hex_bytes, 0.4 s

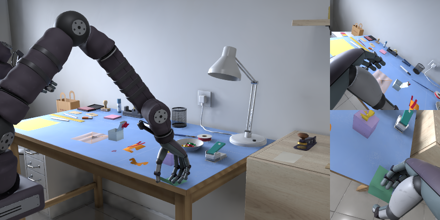R -4 509 1186, -20 97 -16, 74 26 62, 45, tips 15 11 140, 21 71 140, 4 71 140, -12 83 136, -27 94 121. L -472 241 1524, 84 51 19, 22 0 -97, 114, tips 15 24 137, 21 -109 141, 4 -109 141, -13 -110 136, -28 -111 118. Camera 1270, 0 22 98, 100 1 0

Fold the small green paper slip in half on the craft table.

7FD7E57AB7D57FD7E4919800800800800800800800800800800800800800800800800800800800800800000800800800800800800800800800800800800800800800
